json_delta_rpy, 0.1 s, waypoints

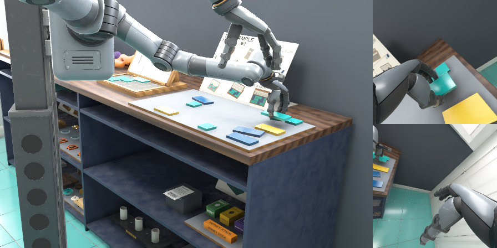R 431 -388 333, 0 -1 -100, 100 0 0, 96, tips 17 -13 122, 29 106 123, 6 107 125, -18 107 121. L 704 72 60, -1 -1 -100, -82 -57 1, 44, tips 17 -17 124, 26 -77 125, 6 -77 124, -13 -42 58. Base. Camera 114 -1360 528, 17 93 -33, 98 -17 3

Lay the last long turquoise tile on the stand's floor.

{"right": {"position": {"x": -1.4, "y": 0.1, "z": -0.2}, "rotation": {"roll": 0.5, "pitch": 0.0, "yaw": 0.0}, "thumb": {"thumb_x": 0.0, "thumb_y": 0.1, "thumb_z": 0.0}}, "left": {"position": {"x": -39.0, "y": 67.7, "z": 10.0}, "rotation": {"roll": 0.3, "pitch": 0.2, "yaw": 16.4}, "grip": 0.30, "thumb": {"thumb_x": 1.0, "thumb_y": -10.1, "thumb_z": -1.1}, "index": {"index_x": -0.4, "index_y": 4.4, "index_z": -0.9}, "middle": {"middle_x": 0.0, "middle_y": 5.1, "middle_z": -0.7}, "ring": {"ring_x": 0.0, "ring_y": -0.8, "ring_z": -0.7}}}
